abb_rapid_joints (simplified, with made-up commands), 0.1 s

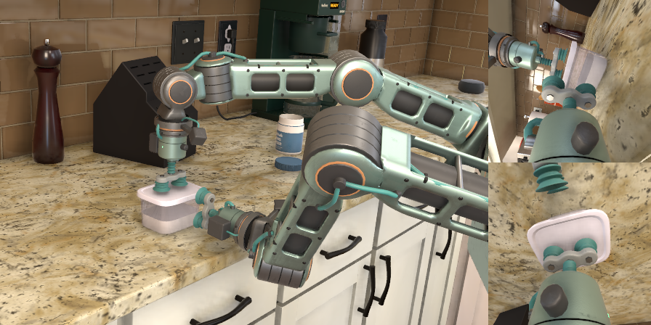R joints 116 -15 4 36 -14 -79 60, 711 -51 1049, 0 0 -100, 52 86 0, 40. L joints 111 10 27 105 -55 55 10, 643 -6 1031, 85 -53 5, 4 -3 -100, 40. Torso joints 647. Camera 445 1093 1475, 11 -95 -30, -99 -13 7
T_ROB_R: MoveAbsJ [116.1,-14.6,4.1,35.6,-14.2,-79.1,60.0], v10, fine, tool0;
T_ROB_R: g_MoveTo 40.0;
T_ROB_L: MoveAbsJ [111.3,9.6,27.1,105.2,-54.5,55.1,9.9], v10, fine, tool0;
T_ROB_L: g_MoveTo 40.0;
Set_torso [646.8];

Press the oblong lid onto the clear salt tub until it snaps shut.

T_ROB_R: MoveAbsJ [120.0,-12.6,2.1,40.9,-18.7,-77.1,55.4], v300, fine, tool0;
T_ROB_L: MoveAbsJ [111.3,9.6,27.1,105.2,-54.5,55.2,9.9], v10, fine, tool0;
